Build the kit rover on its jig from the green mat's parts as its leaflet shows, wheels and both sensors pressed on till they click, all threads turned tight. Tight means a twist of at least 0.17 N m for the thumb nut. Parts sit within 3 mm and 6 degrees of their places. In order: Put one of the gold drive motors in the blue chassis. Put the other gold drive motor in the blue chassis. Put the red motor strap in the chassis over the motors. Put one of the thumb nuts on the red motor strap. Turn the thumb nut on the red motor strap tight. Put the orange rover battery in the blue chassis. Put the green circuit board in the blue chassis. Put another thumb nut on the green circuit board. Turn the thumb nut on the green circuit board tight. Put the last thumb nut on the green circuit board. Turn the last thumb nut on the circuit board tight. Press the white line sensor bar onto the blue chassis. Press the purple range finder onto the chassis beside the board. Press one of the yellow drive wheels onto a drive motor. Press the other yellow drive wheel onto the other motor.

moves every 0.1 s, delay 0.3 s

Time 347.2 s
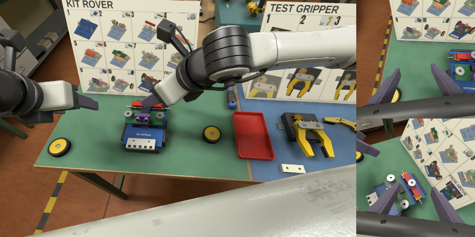C556 R481590333450576541563500577078e592542315 L429593324492585553599500516078e372541253 E489556

R443513475502483505500 L437502503502491500500
R444517475502484505500e463515502 L438503502502491501500
R446520476502484506500e464515499 L442503502501491501500
R449522477501484506500e466518496 L450502502501493501500
R454522479500486505500e468516495 L464501501501495501500
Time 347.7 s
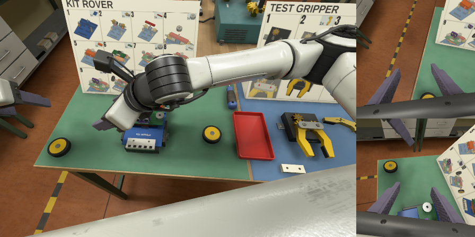C556 R449595319432569526535500593078e570549320 L394594326482583553594499533078e365539229 E489556

R461521482501488504500e471513494 L476500500501496501500
R472516487501492503500e479508495 L489500501
R483510493500495502500e487505496 L497500501
R492505497e495504498 L500500500
hold
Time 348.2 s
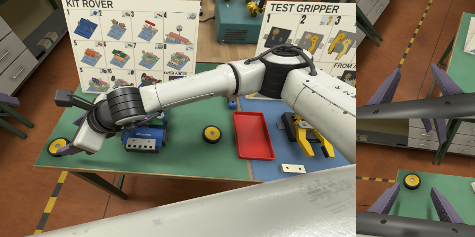C556 R424606307423563508510500600078e550557318 L373595327476582552590499543078e365538221 E489556

hold
hold
hold
R492508501
R483515502
R478518502500500501500
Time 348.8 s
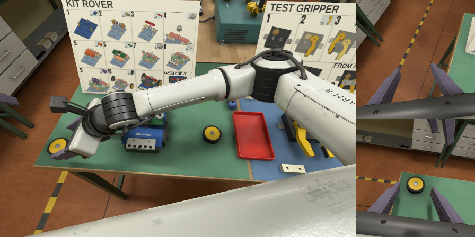C556 R420607306422562505507500600078e546558317 L373595327476582552590500543078e365538221 E489556

R478517502
R482514501
R487510501
R493506501
hold
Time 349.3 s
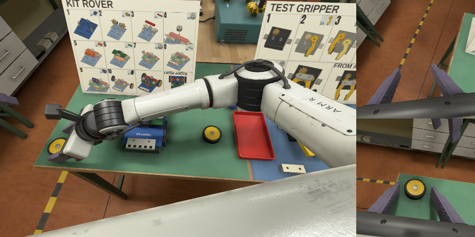C556 R412615307421561505507500600078e538562314 L373595327476582552590500543078e365538221 E489556

hold
R500500500500500500460
R500500500500500500460
R500500500500500500460
hold
R500500500500500500460
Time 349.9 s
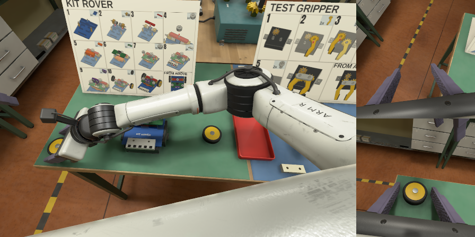C556 R408618307421561505507500600078e535563312 L373595327476582552590500543078e365538221 E489556

R500500500500500500490
R500500500500500500490
R500500500500500500490
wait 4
R501483500e500487505
R503465502500502499500
R511453506499510494500
R521448510498519490500
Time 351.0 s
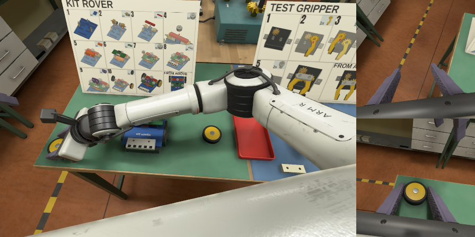C556 R408618307421561505507500600059e535563312 L373595327476582552590500543078e365538221 E489556

R530454512497526487500e492463505
R536466514495531485500e486462501
R538476514493533485500
R539483513491533486500
R540487512489533487500
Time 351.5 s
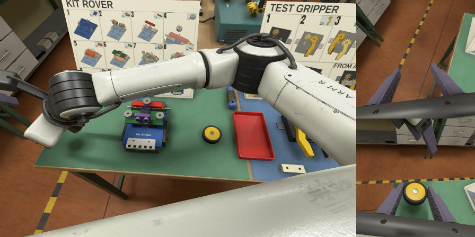C556 R417594311433571522532501595059e534548316 L373595327476582552590500543078e365538221 E489556

R540490511488533488500
R539492509486533490500
R538493508485533492500e499488499
R538495507484532494500e507479502 Le500497500
R537496507484532495500e513474504
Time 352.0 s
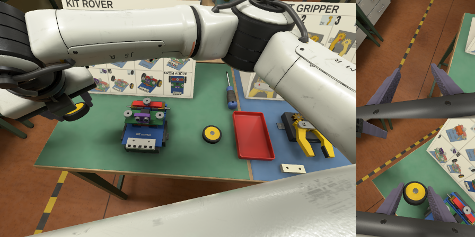C556 R438584318473589537582501558059e528536314 L373595327476582552590500543078e365538221 E489556

R536497506484533498500e521482507
R534499506484533500500e526499509
R533501506483532502500e530508510
R531502506484532504500e536512510
R530502506485532506500e541517510
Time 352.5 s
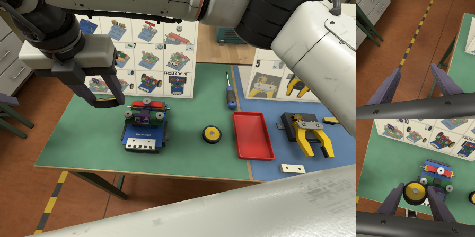C556 R459582321499599516600501499059e533527316 L373595327476582552590500543078e365538221 E489556

R530504506486531508500e547520508 Le501499501
R529507507487531509500
R528508509488532511500
R527506510489532513500
R528507510491532514500
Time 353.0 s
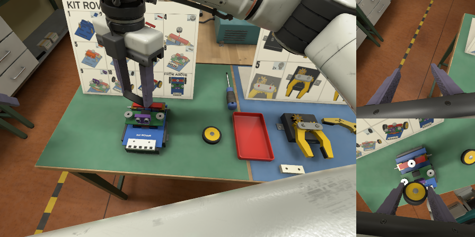C556 R476583325490599488580501441059e555535322 L373595327476582552590500543078e365538221 E489556

R527508511493532514500
R527508513495531515500
R525512513497529515500
R522516512498525513500
R514519508499515508500
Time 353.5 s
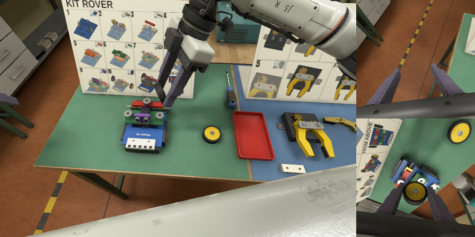C556 R490586330460590486536501407059e589546315 L373595327476582552590500543078e365538220 E489556

R506519503500506503500
R501513501
hold
hold
hold
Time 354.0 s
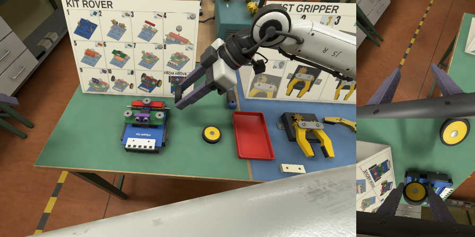C556 R501596335438579504493500400059e610554301 L373595327476582552590500543078e365538221 E489556

hold
R499510500
R499521500
R498527500500501500500
R497527501
R493521500
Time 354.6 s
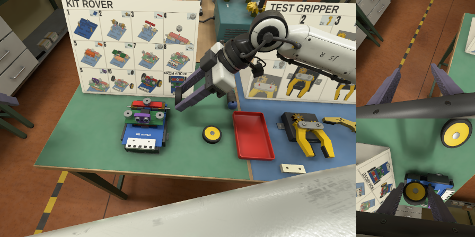C556 R501598335439579504493500400059e610555301 L373595327476582552590500543078e365538221 E489556

R490513500
R491506501
R494502501
R495500500
R495499500
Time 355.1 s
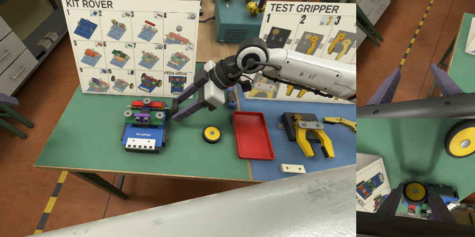C556 R498611335439579505492500400059e607560301 L373595327476582552590500543078e365538221 E489556

hold
hold
hold
hold
R497499500
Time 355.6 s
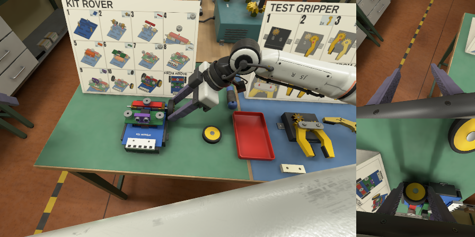C556 R495611336439579505492500400059e605561302 L373595327476582552590500543078e365538221 E489556

R494500501
R491500501
R489499501
R485499500
R484499500
R482499500 L498502500
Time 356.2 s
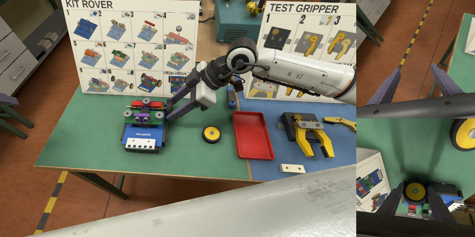C556 R494611336440580505492500400059e603561303 L373595327476582552590500543078e364538221 E489556

L497502500
hold
R486499499
R494499499
R502499499500501503500 L499501501
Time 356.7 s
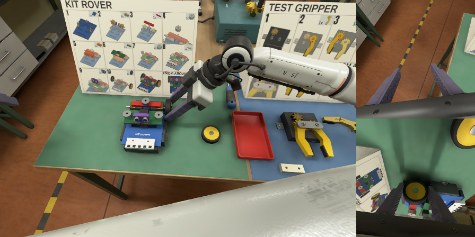C556 R492611337441581505492500400060e601561305 L372594327475582552590500543078e364538221 E489556

R505499498
R507499498
hold
R507499499 L502500500
hold
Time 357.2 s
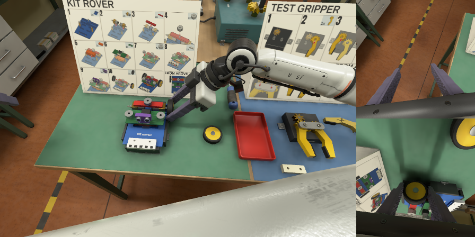C556 R494611336440579506491501400059e604561303 L373595327476582552590500543078e365538221 E489556

hold
R504499499 L500499499
R503499500499499499513
R503499500
hold
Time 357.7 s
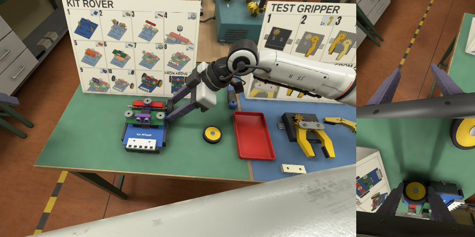C556 R494611336439579506491500400059e605562303 L373595327476582552590500543078e365538221 E489556

R503499500500500500500
hold
hold
hold
hold
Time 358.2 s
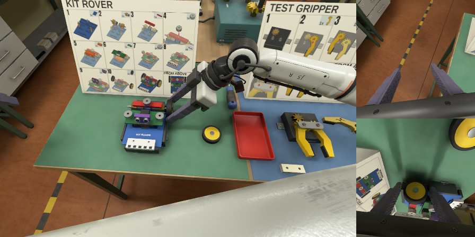C556 R494611336439579505491500400072e604561303 L373595327476582552590500543078e365538221 E489556

R511488499500497498500 L502484500
R523476499500493496500 L507467501500502500500
R533473501500485490500 L524458503501506500500
R537477503501475483500 L541459505501510501500
R535481505503470480500 L554468507501514501500
R533486506505470480500 L562478508502516501500
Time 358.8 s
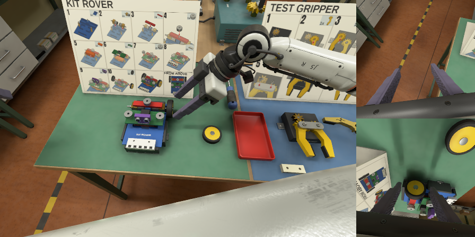C556 R501604336443582501499501400072e607558303 L375585327477582553591500541078e365537221 E489556

R531490507507470481500e489489510 L565482508503517500500e503494527
R529492509509470482500e482482513 L566483507502517500500
R527492511512470482500 L566485506502517500500
R527491513514470484500 L567490504503517499500
R527491513515471486500 L568495500503517499500
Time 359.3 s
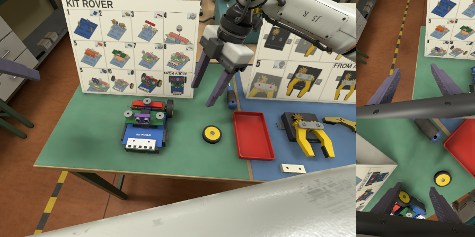C556 R520596339478597488552501415072e599547310 L407570331492579561599500514078e366535232 E489556

R526490513517471488500 L569500497502518500500
R524489514518471490500 L568505495502518499500e515499533
R522489515518471492500 L566511492503517498500
R521489515519470495500 L565516489503517499500
R520489514519471497500 L564520487502517499500
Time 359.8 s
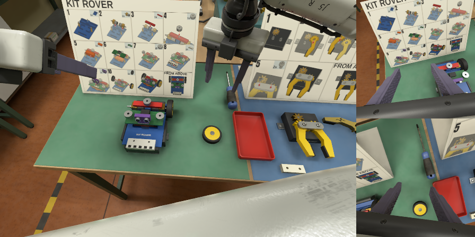C556 R534590346506599513590500457072e598539312 L445567331512577563598501481078e372533252 E489556

R518489512518473499500 L562524484502516499500
R514490511516476501500 L559528483502515498500e524517528
R510492508512482501500 L558530481502515498500e528519527
R506495505508488501500 L557530481502515498500e531523525
L556530481502515498500e532525522
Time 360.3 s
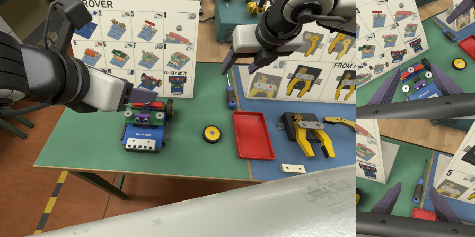C556 R544585353498589546600500505072e616538298 L477576325531574560589501454078e383538271 E489556

R501499501501499501500 L554531481502514498500e534525519
R500500500 L548533483501513499500
L538533487501510499500
L521528493501506499500
L507522498
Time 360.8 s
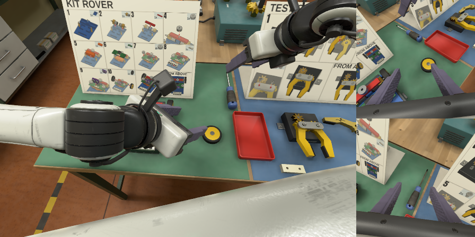C556 R547582356486582556597499525072e625538288 L512595313550570550571500429078e401550284 E489556

L500512500
L499504501
hold
hold
hold
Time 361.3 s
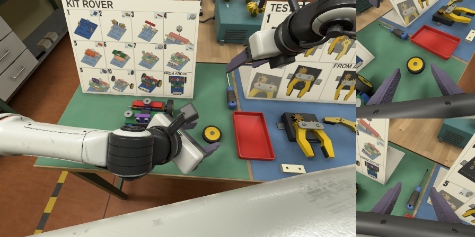C556 R547583355486582556597500525072e625538288 L520606311554569547565501424078e408560285 E489556

hold
L506508506
L513516512499500500500
L517520514
L516519514e515507504
L513517511500500499500
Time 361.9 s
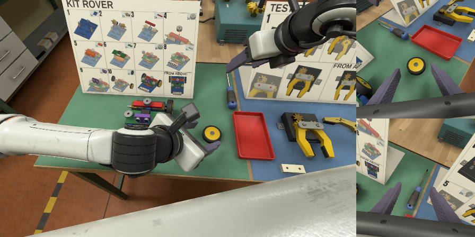C556 R547582356486582556597500525072e625538288 L522609313554570547565500424078e409561286 E489556

L510513508
L505507504
L502501501
hold
L500500500500500500460
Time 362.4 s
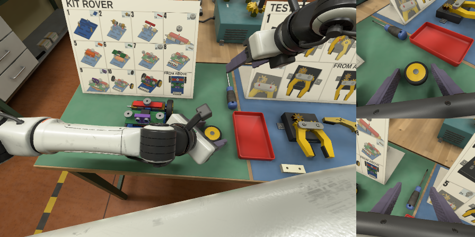C556 R547582355486582556597500525072e625538288 L529618319555570546565499424078e417566287 E489556

L500500500500500500460
L500500500500500500460
hold
L500500500500500500460
L500500500500500500490
L500500500500500500490
L500500500500500500490
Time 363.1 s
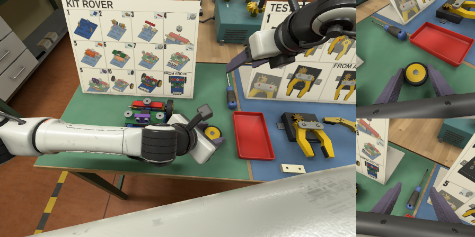C556 R547582355486582556597500525072e625538288 L529618319555570546565499424059e417566287 E489556

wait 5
L500484500
L499466501
L498451501500499501500e500468512
L496441500499497502500e503460514
L491437500497494503500e505457512
L485439501495491505500e507454510
Re501500500 L476443501492484507500e511452508
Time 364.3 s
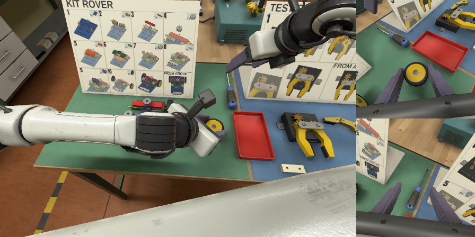C556 R547582355486582556597500525072e625538288 L529608319555570546565499424059e417559290 E489556

Re500500501 L467450500488478509500e514453506
L460463499485474510500
L456477499483471510500
L456489498481470508500e503472497
L458497498480470506500e494469493
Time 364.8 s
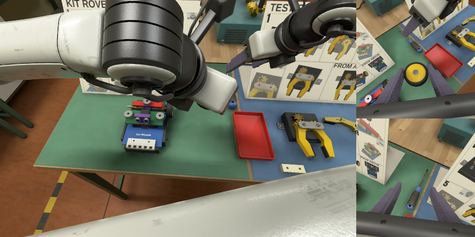C556 R547582355486582556597500524072e625538288 L518573319535580548582499443059e421534295 E489556

L459502500480470504500e488474491
L461506501480471501500e486481491
L463510503480471498500e483495493
L465512505481471496500
L467515507482471495500
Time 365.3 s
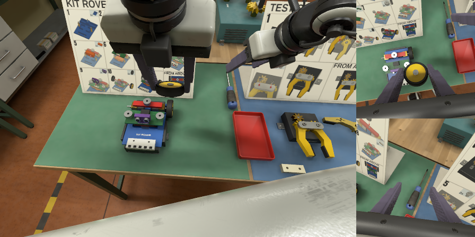C556 R547582356486582556597500525072e625538288 L494567318502597525600499495059e420518292 E489556

L469517509482471493500
L471519511483471491500
L473521513485471489500
L474522514487471487500
L475523516488471485500
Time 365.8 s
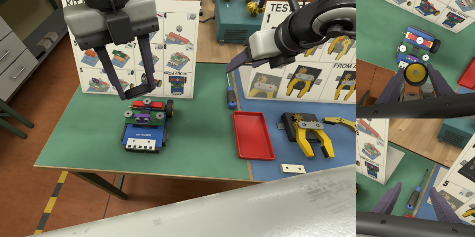C556 R547582355486582556597500525072e625538288 L477573321505600493589499545059e409522289 E489556

L475524519490471483500
L476524521492472483500
L478523521494474484500
L480521520496476485500e482528479
L485515515498482489500
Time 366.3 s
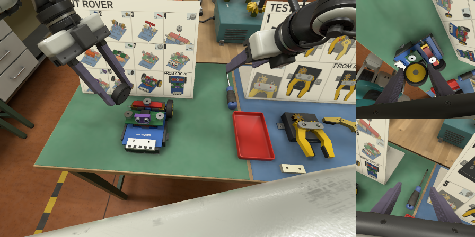C556 R547582355486582556597500525072e625538288 L461586330543588478546500589059e394538281 E489556

L490510510499489493500
L496504505500495497500
hold
hold
L500500500500500500500
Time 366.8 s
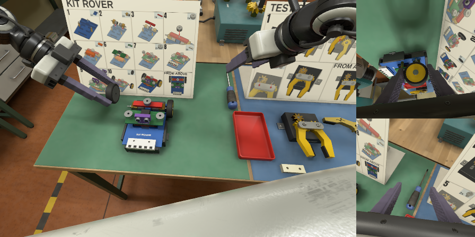C556 R547582355486582556597500525072e625538288 L452596339569572493509500600059e385550271 E489556

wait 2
L501511500
L502522499
L503527499500499499500
L504527499
L507521499
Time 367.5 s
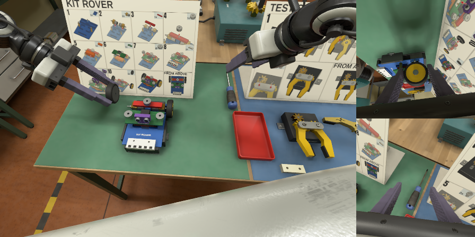C556 R547582356486582556597500525072e625538288 L451598339569572494508500600059e385551271 E489556

L510513500
L509507499
L507502499
L505500500
L505500500
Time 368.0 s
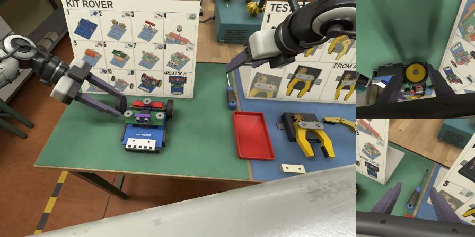C556 R547582355486582556597500525072e625538288 L455610339570571495507500600059e387556270 E489556

hold
hold
L500499500
hold
hold
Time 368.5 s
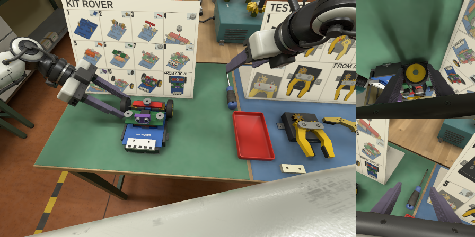C556 R547582355486582556597500525072e625538288 L458611339570572495507500600059e387557271 E489556

hold
L502500500
L505500500
L509500499
L511500499
L514500499
L517500498
L517500498
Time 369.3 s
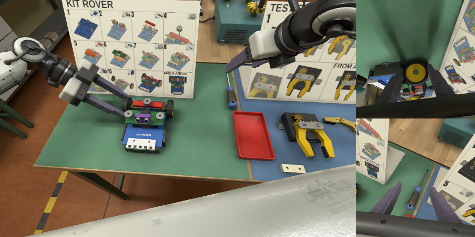C556 R547582355486582556597500525072e625538288 L459611339569572495507500600059e388557271 E489556

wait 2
L515500499
L508500499
L501500500
L497499500
L496499501
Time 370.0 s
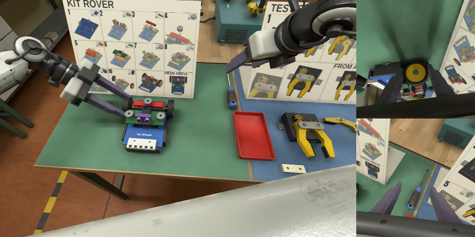C556 R547582356486582556597499525072e625538288 L460611339569573495507500600059e388557271 E489556

R499500500 L495500501
R498500500
hold
hold
R500500500 L498500500
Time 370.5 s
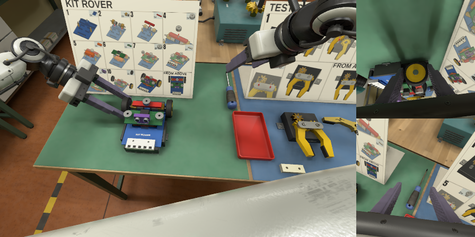C556 R547582356486582556597500525072e625538288 L458611338570572495507500600059e387557271 E489556

R501500500 L500500500500501500513
hold
hold
hold
hold
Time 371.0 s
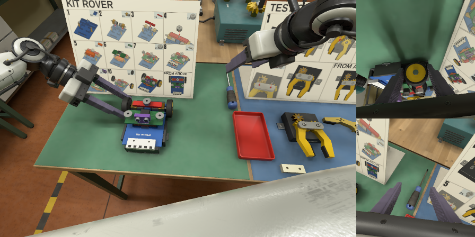C556 R547582356486582556597500525072e625538288 L459611339570572495507500600059e387557271 E489556

hold
L491490501
L481478501500500501508
L475464502500500505500
L473456502500500509500
L477455501501500512500
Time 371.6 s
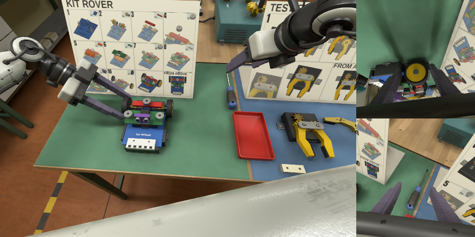C556 R547583355486582556597500525072e625538288 L457610339570571495507500600072e387556271 E489556

L483461501501500512500
L489471500500500510500
L494481500500500507500
L497491500
hold
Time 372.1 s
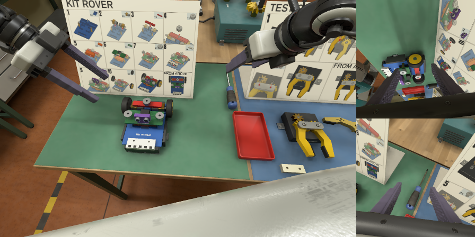C556 R547582356486582556597500525072e625538288 L444588340557582497507499600080e384542271 E489556

hold
hold
hold
hold
hold
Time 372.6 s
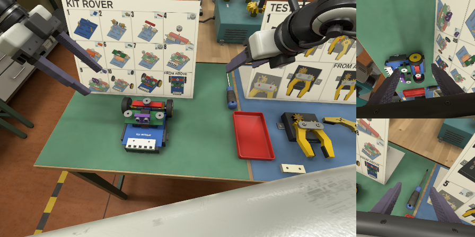C556 R547582355486582556597500525072e625538288 L443582340552585497507500600080e384538272 E489556

hold
hold
hold
hold
hold
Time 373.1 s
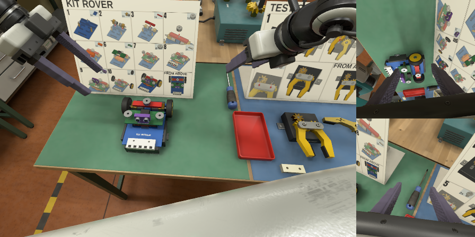C556 R547582355486582556597500525072e625538288 L443583340552585497507500600080e384538272 E489556

hold
hold
hold
hold
hold
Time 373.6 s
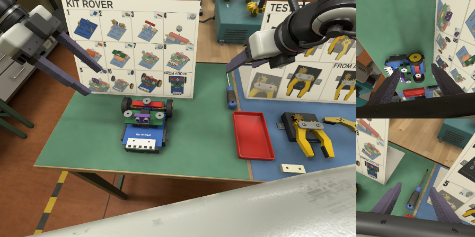C556 R547582355486582556597500525072e625538288 L443583340552585497507500600080e384538272 E489556

done
